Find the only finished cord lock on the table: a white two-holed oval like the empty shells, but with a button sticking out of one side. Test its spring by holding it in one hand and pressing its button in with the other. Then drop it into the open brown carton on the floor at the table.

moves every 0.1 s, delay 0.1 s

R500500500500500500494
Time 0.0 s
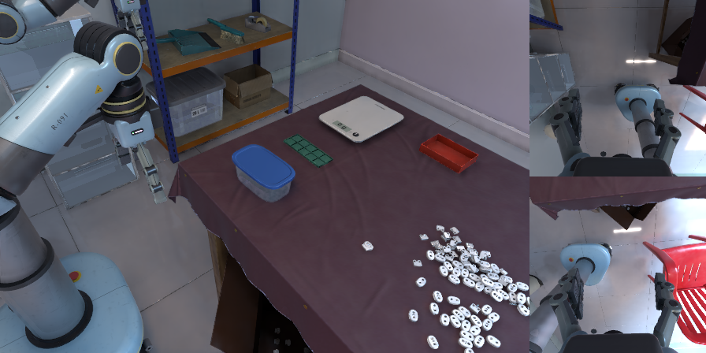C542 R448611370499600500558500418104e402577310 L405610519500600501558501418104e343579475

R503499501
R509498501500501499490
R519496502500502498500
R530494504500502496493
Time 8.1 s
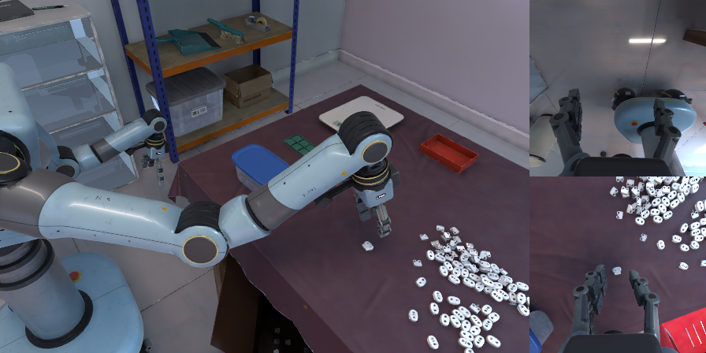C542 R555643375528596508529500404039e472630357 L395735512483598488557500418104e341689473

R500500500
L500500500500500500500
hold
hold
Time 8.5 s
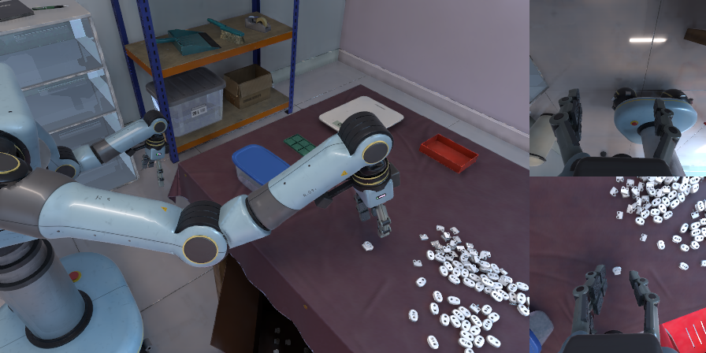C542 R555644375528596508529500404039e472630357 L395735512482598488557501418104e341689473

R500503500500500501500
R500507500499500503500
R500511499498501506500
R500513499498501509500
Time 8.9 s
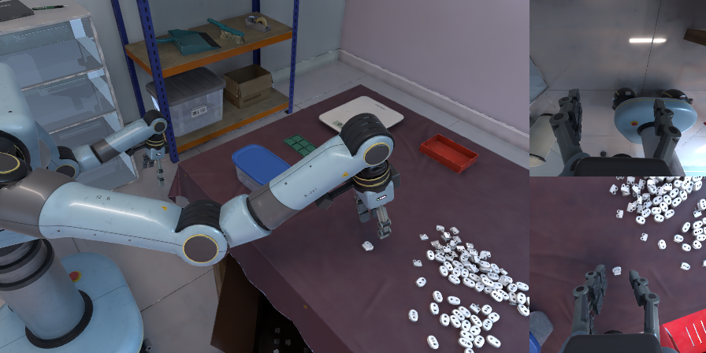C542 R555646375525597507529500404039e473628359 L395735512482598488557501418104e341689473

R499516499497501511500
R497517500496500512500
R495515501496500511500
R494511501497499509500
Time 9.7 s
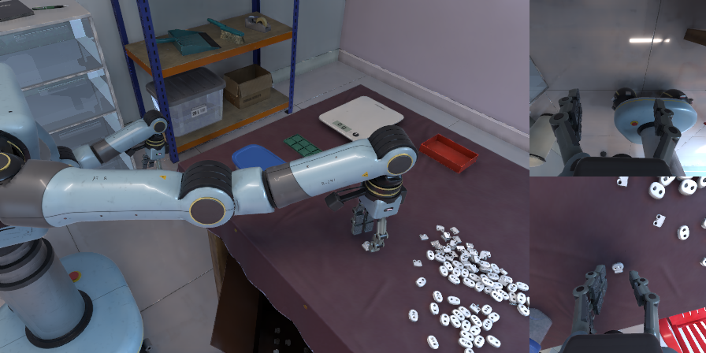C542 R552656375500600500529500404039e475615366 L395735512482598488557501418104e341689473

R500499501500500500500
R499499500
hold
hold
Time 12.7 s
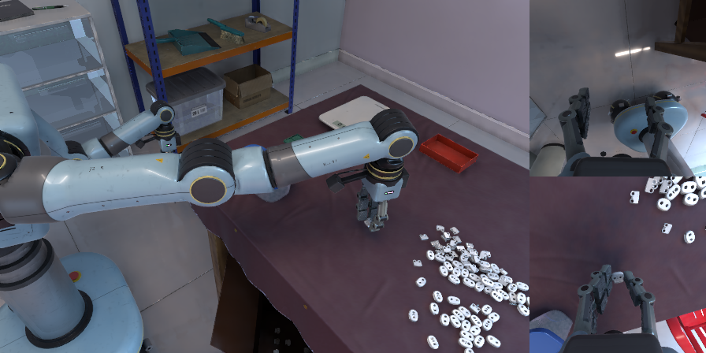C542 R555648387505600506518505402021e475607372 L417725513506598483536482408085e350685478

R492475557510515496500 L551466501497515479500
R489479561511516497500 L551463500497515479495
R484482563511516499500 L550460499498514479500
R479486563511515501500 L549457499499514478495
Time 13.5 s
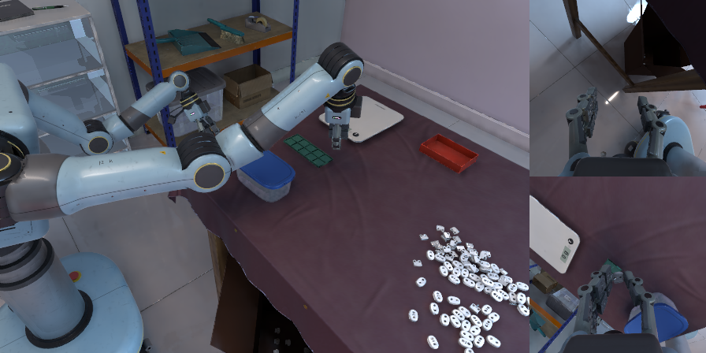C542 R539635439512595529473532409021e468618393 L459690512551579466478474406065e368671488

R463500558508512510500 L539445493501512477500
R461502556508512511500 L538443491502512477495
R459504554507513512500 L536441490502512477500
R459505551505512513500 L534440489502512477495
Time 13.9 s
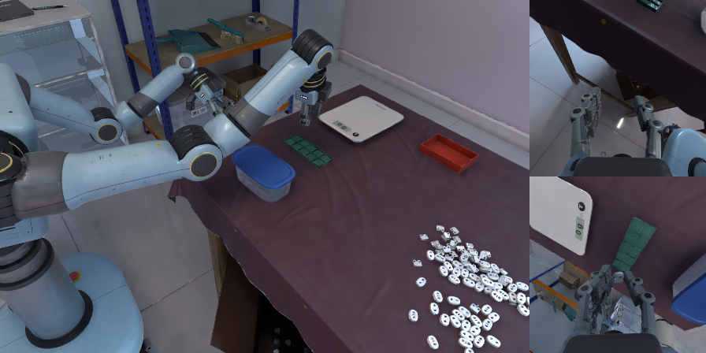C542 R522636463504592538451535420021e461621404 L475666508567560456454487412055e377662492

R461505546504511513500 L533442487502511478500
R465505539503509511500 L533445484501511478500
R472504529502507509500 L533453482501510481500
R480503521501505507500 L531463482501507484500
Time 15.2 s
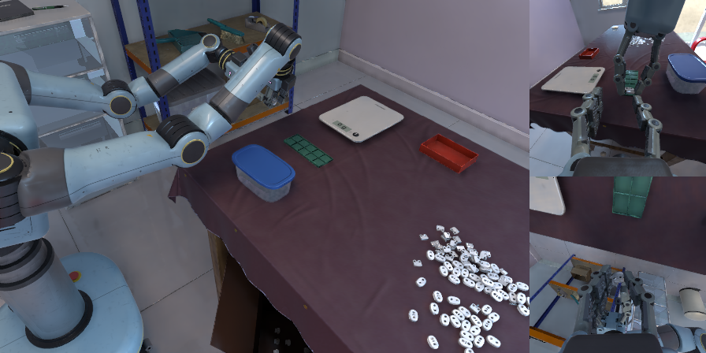C542 R505639484492590542433526431021e454622414 L501636495575531442436514425050e391642491

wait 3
L502499499
L505498498
L508498497
L509500496
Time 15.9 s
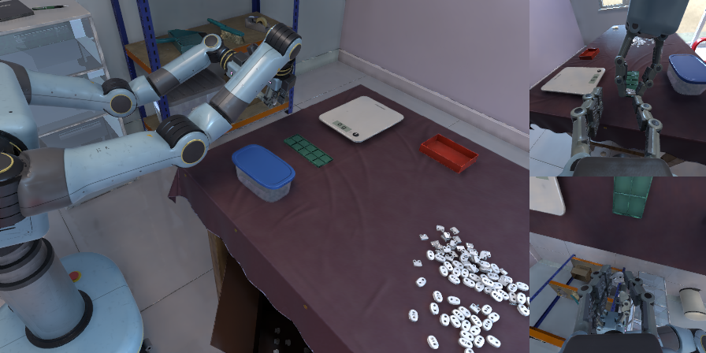C542 R505639484492590542433526431021e454622414 L503636494575531442436514425050e392639491

L508501497
L506501497
L504501497
L504500497
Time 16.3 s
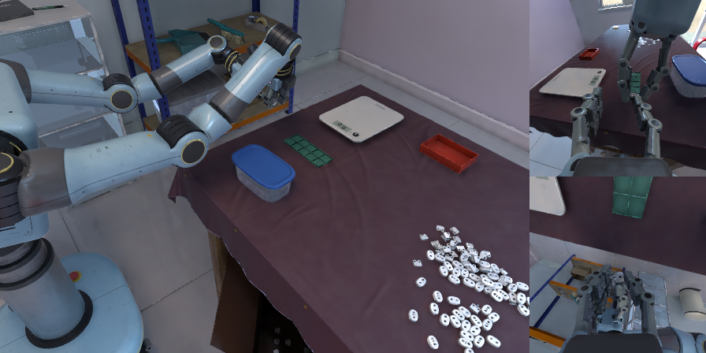C542 R505639484492590542433526431021e454622414 L506637493575531442436514425050e394637491

L504500497
L504500497
L504501497
L504501497
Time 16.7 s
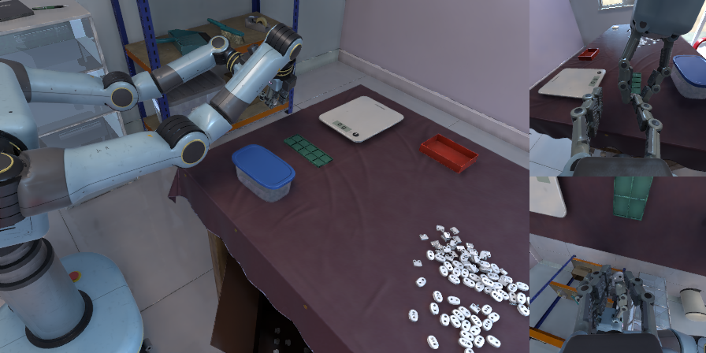C542 R505639483493590542432527431021e454622414 L507637493575531441435514425050e394635491

R496498501
hold
hold
hold
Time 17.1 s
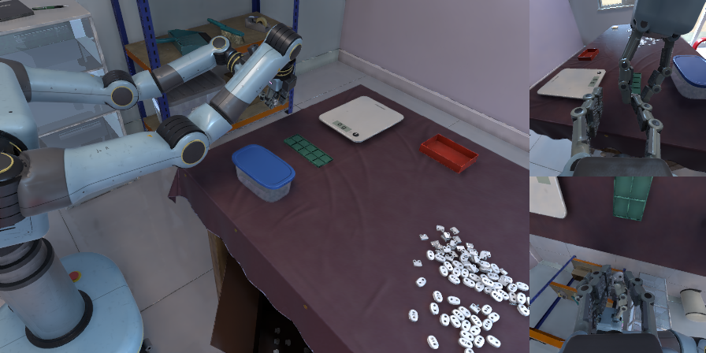C542 R505639483493591542432527431021e454622414 L507637493574531441435514425049e395634491

L498499500
R497498501 L493498504
R501497496502499500500 L483497514501498500500
R506496489504499499500 L474497525
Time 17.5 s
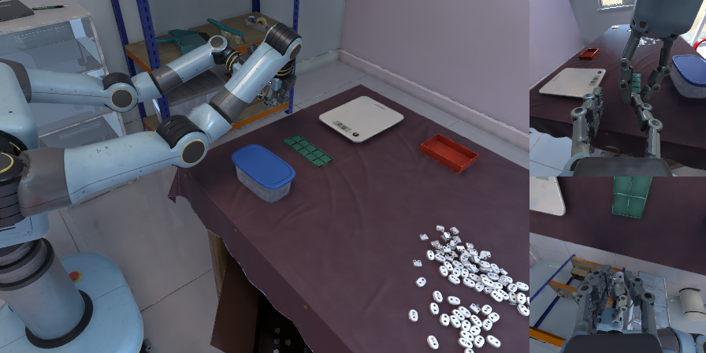C542 R505638483492590543433527431021e454623414 L504637495575532442436514424049e393638492

R511493479507498499500 L468498538501498501500
R515490470510497498500 L465500548501497502500
R518487458512496496500 L464501555502496502500
R519485449513494495500 L465501557502496502500
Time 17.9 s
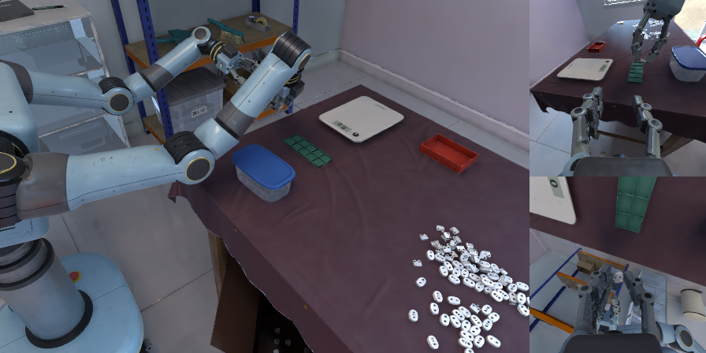C542 R511634471494583555437539433021e459631403 L490637514577534447439515422050e384644502

R514483443513492493500 L466500553502497502500
R507482440511491491500 L468498547502497501500
R498483438509489489500 L476498534501498501500
R489486438506487487500 L484498521
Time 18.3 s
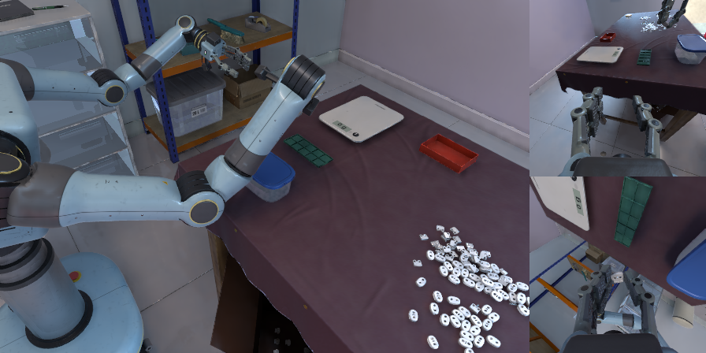C542 R515627446497574568452558434021e466640380 L477636534579537451442515420050e376643513

R479491440503485486500 L493499509
R470495444500483486500
R463502448496482487500
R457508451493481488500 L500499500501499500500
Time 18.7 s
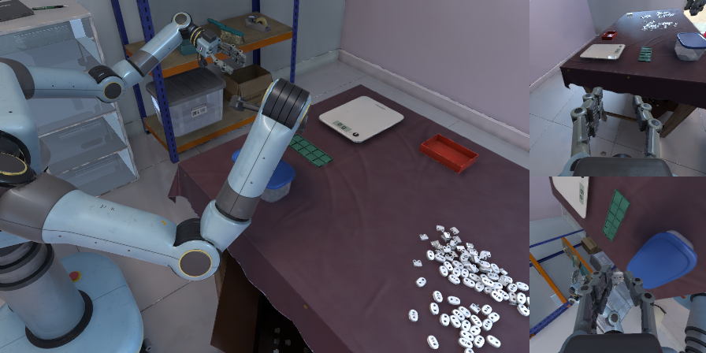C542 R503625421497574568482566427021e466645353 L475636537578537451442515420050e375642514

R453515455491480489500 L499499500
R451521459489479490500
R450528463487480492500
R452534466485480493500
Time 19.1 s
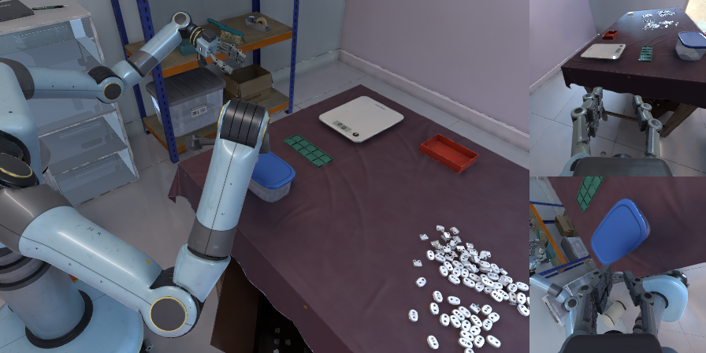C542 R483634404493584554514555417021e460645327 L475636537579538451443515419050e374643514

R455540468485481494500
R460545470485482495500
R466550472485484495500
R474554474486485493500
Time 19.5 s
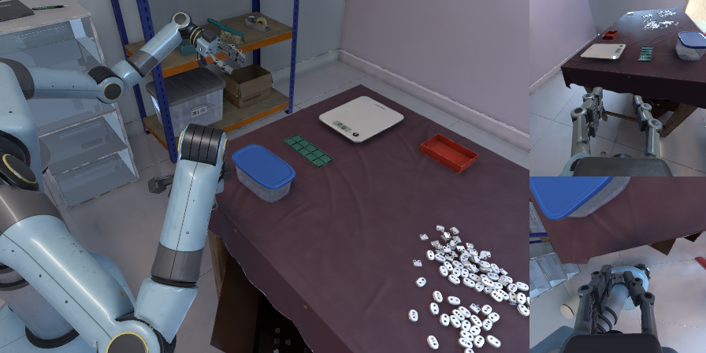C542 R465653392490594532540533415021e450641309 L475636537579538451443515419050e374643514

R482557475488486491500
R490558476490487489500
R500559477492488487500
R508558478493490485500
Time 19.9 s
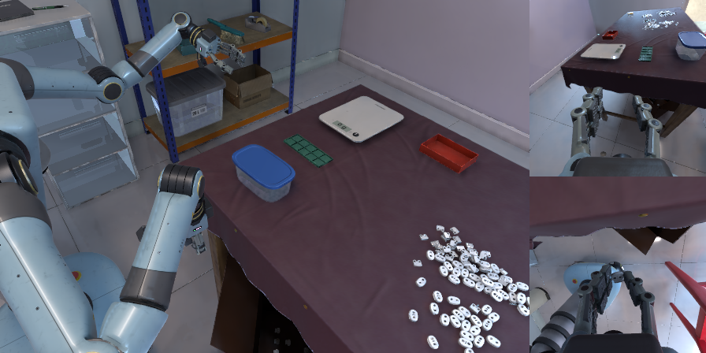C542 R461679381501599516560512421021e441634296 L475636537579538451443515419050e374643514

R516555478495491483500
R521553477497491480500
R525550475498491479500
R526546474499492479500
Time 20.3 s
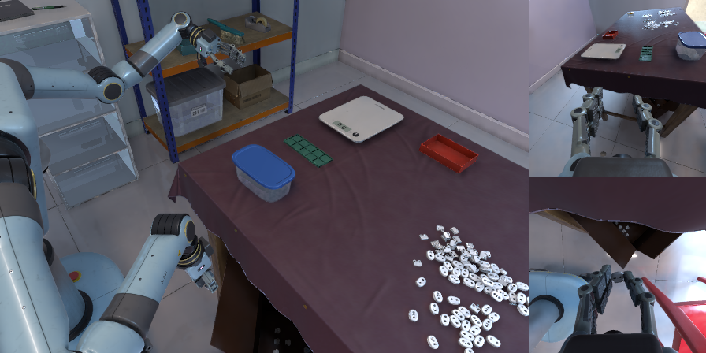C542 R469703371526596511571489430021e434630289 L475636537579538451443515419050e374643514

R526542471500492479500
R523539469500491480500
R517533471500491484500
R512526475500493487500
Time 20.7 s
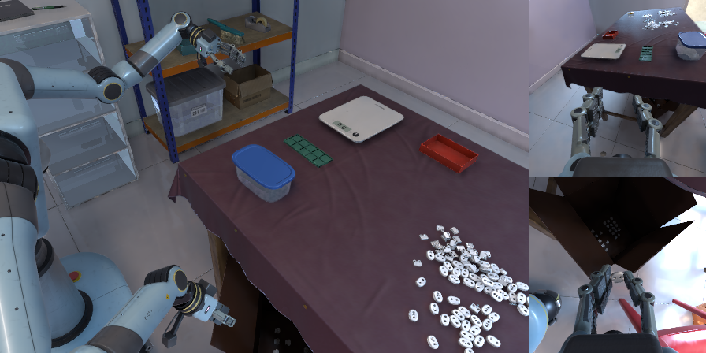C542 R478720358549585517574469441021e426629285 L475636537579538451443515419050e374643514

R508518481500495491500
R504511487500497495500
R502505493500499498500
R501501497500500499500
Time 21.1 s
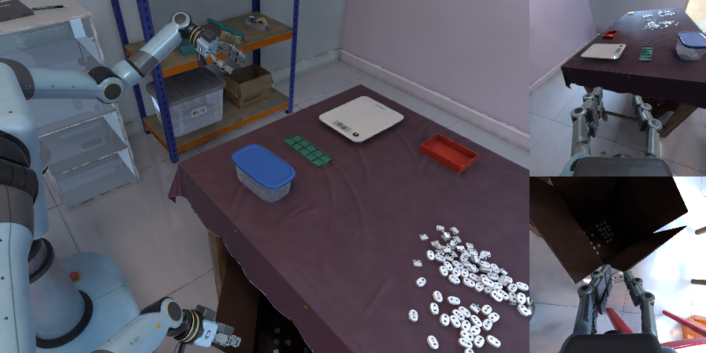C542 R480726352556581520575462445021e421631283 L475636537579538452443515419050e374643514

hold
hold
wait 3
R501500501
hold
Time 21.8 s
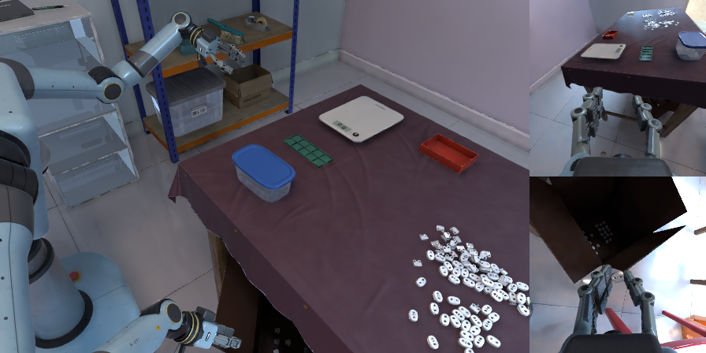C542 R480726352556581519574462445021e421632283 L475636537579538452443515419050e374643514

hold
hold
R505499500501501498500
R511500500502503496500
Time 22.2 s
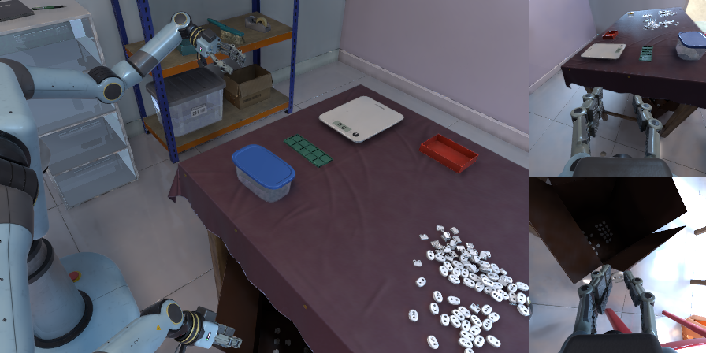C542 R481726352556580519574462445021e420633284 L475636537579538452443515419050e374643514

R519501502504505494500
R526503505506508491500
R534505511509510488500
R538507519512512487500
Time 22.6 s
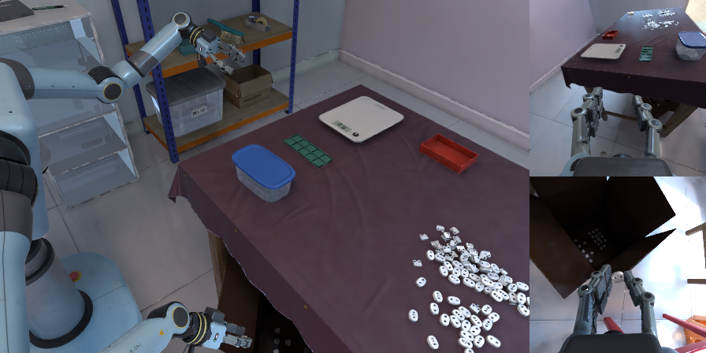C542 R490727354566573519565459436021e409651288 L475636537579538452443515419050e374643514

R537509529513512487500
R533511537513511488500
R526511539511509491500
R518509537509506494500
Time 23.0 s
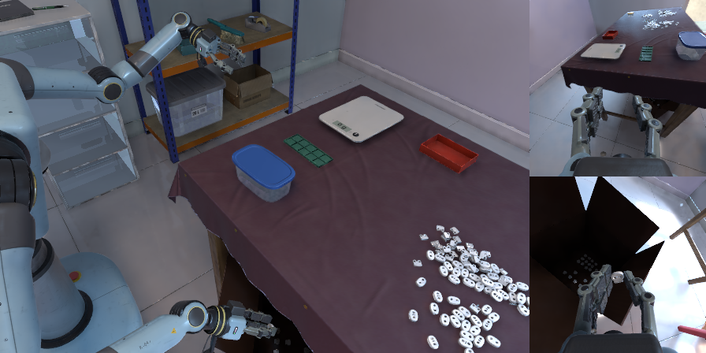C542 R505732367580557519546463419021e400677311 L475636537579538452443515419050e374643514

R511506530507504496500
R506503522504502498540
R503501511502501499540
R500500503501500500540
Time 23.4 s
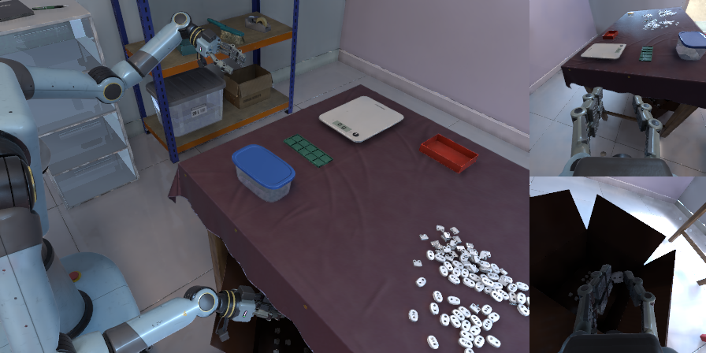C542 R510734379584551519539467414025e399684324 L475636537579538452443515419050e374643514

R500500500501500500532
R500499500
hold
hold
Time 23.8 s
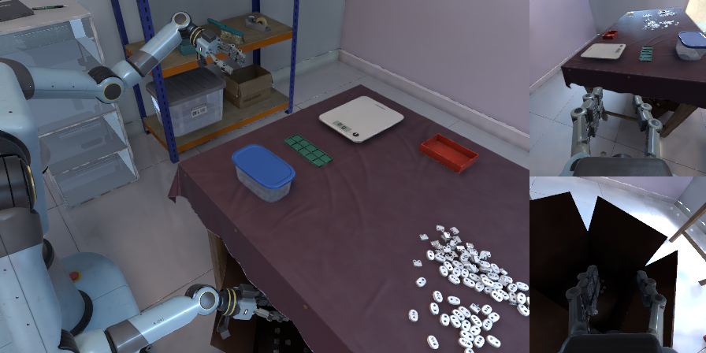C542 R510734379584551519539468414062e399684324 L475636537579538452443515419050e374643514

hold
hold
hold
R498500498497499499500
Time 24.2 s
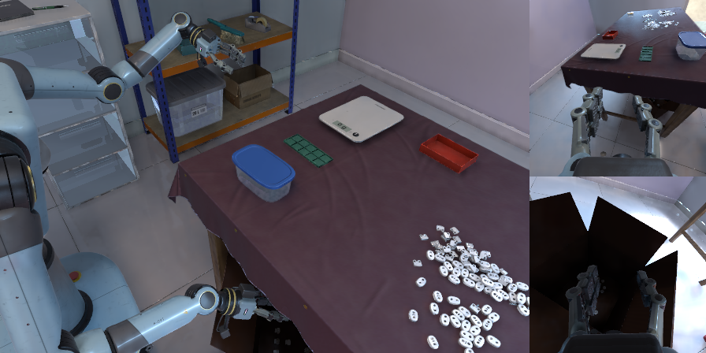C542 R510734379584551519539468414062e399684324 L475636537579538452443515419050e374643514

R495499496494497499500
R491498493490496499500
R488497490485494498500
R484496487480492497500
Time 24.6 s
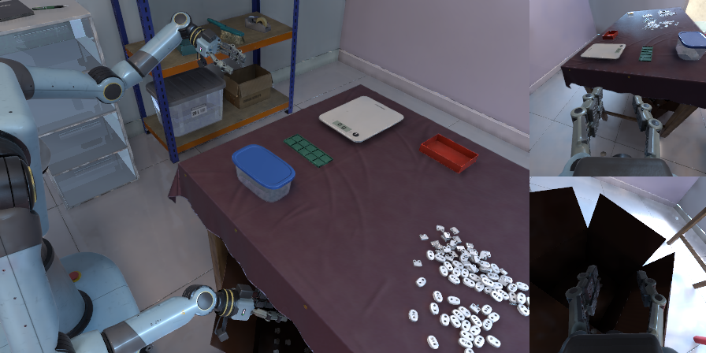C542 R507734377584552517543458420062e396683321 L475636537579538451443515419050e374643514

R482494486476490497500
R480492485474489496500
R480491484473488496500
R480489485473488496500
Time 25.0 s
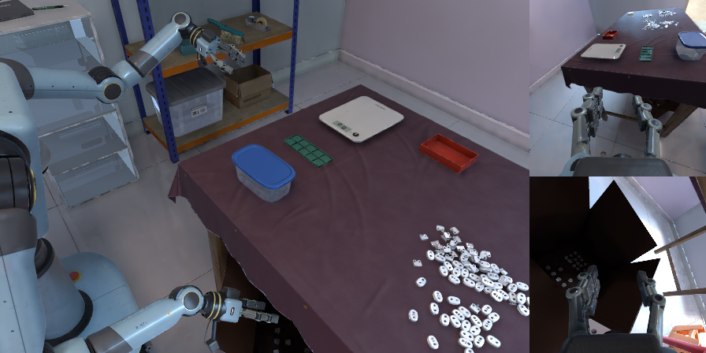C542 R499731370584553512550431448062e391680314 L475636537579538451443515419050e374643514

R480488486473488497500
R479487486473488497500
R479485486473488497500
R480485488474488497500
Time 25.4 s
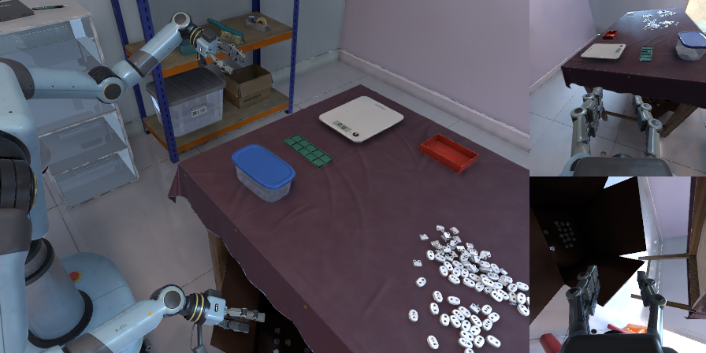C542 R490726364585553506553416490062e386674306 L475636537579538451443515419050e374643514

R481485489475488497500
R484486491478490497500
R487488493483493498500
R491492495488495499500
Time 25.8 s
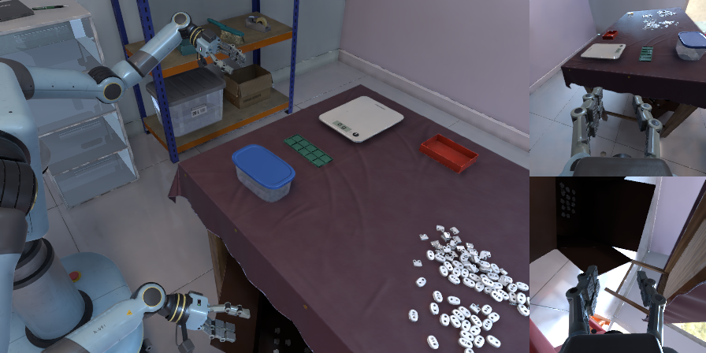C542 R482719360586551502549417528062e382669301 L475636537579538451443515419050e374643514

R494495496492497499500
hold
hold
hold
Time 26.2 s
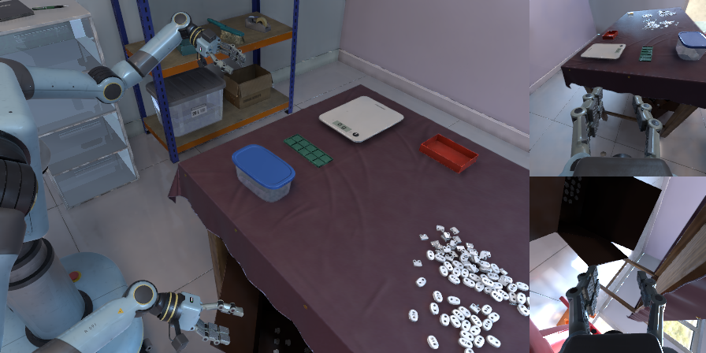C542 R480718359586550501547420538062e381668300 L475636537579538452443515419050e374643514

hold
hold
hold
hold
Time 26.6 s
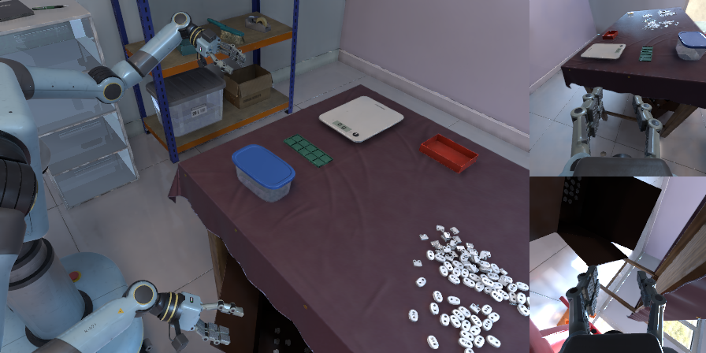C542 R480718359586550501547420537062e381668300 L475636537579538452443515419050e374643514

hold
hold
hold
hold
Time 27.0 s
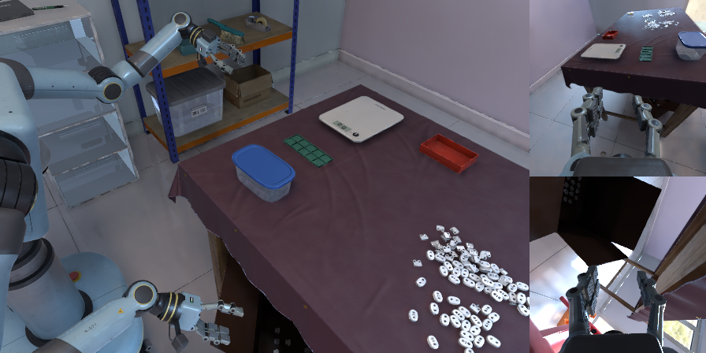C542 R480718359586550501547420537062e381668300 L475636537579538452443515419050e374643514

done
